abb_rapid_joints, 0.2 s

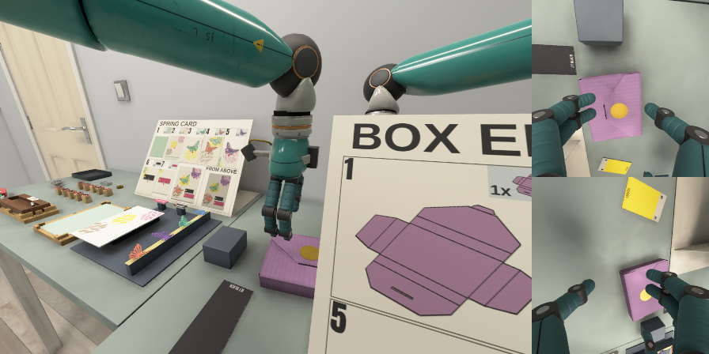R joints 85 60 -74 80 106 -88 -114, 497 -237 101, -24 15 -96, -84 46 28, 70, tips 0 -44 144, 12 43 145, -12 43 146. L joints 102 21 -84 77 -91 77 48, 479 -77 94, 7 -3 -100, 87 -49 8, 65, tips 0 42 142, 12 -41 142, -12 -41 142. Torso joints 467. Base. Camera 200 -9 262, 95 -9 -30, -10 -100 0
T_ROB_R: MoveAbsJ [85.4,59.9,-74.1,79.7,106.1,-87.7,-114.4], vmax, fine, tool0;
T_ROB_R: g_MoveTo 69.8;
T_ROB_R: Set_thumb [0.0,-44.0,144.2];
T_ROB_R: Set_index [11.5,43.0,145.4];
T_ROB_R: Set_middle [-11.5,42.8,145.6];
T_ROB_L: MoveAbsJ [102.4,21.2,-84.4,77.4,-90.6,76.9,48.4], vmax, fine, tool0;
T_ROB_L: g_MoveTo 65.4;
T_ROB_L: Set_thumb [0.0,41.7,141.7];
T_ROB_L: Set_index [11.5,-40.9,142.2];
T_ROB_L: Set_middle [-11.5,-40.8,142.3];
Set_torso [467.4];
Set_base [0.0,0.0,0.0];

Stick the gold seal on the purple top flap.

T_ROB_R: MoveAbsJ [85.7,62.7,-73.3,81.4,107.3,-89.6,-114.9], vmax, fine, tool0;
T_ROB_R: Set_thumb [0.0,-43.6,143.8];
T_ROB_R: Set_index [11.5,42.8,145.4];
T_ROB_R: Set_middle [-11.5,42.8,145.7];
T_ROB_L: MoveAbsJ [103.0,26.1,-83.4,81.5,-89.3,78.2,47.6], vmax, fine, tool0;
T_ROB_L: g_MoveTo 65.2;
T_ROB_L: Set_thumb [0.0,41.6,141.2];
T_ROB_L: Set_index [11.5,-40.6,142.3];
T_ROB_L: Set_middle [-11.5,-40.8,142.7];
Set_base [-0.1,0.1,0.0];
